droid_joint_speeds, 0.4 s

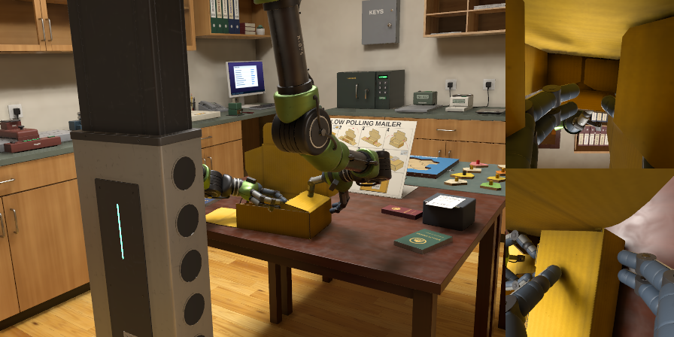R joints 11 4 69 74 -92 45, 509 -111 85, 34 57 -75, 27 -82 -50, 62, tips 0 -41 146, 12 38 147, -12 39 146. L joints 4 6 48 106 -52 133, 485 27 67, 3 -97 -25, 100 4 -1, 25, tips 0 22 145, 12 -20 146, -12 -20 147. Torso joints 764. Base. Camera -773 -715 501, 81 54 -21, 55 -84 -4

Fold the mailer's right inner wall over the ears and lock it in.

[0.00, 0.00, -0.01, 0.01, 0.00, -0.02, 0.51, 0.000, 0.000, 0.000, 0.000, 0.000, 0.000, 0.000, 0.000, 0.000, 0.00, 0.00, 0.00, 0.00, 0.00, 0.00, 0.80, 0.000, 0.000, 0.000, 0.000, -0.001, 0.003, 0.000, 0.000, 0.000, 0.000, 0.000, 0.000, 0.000]
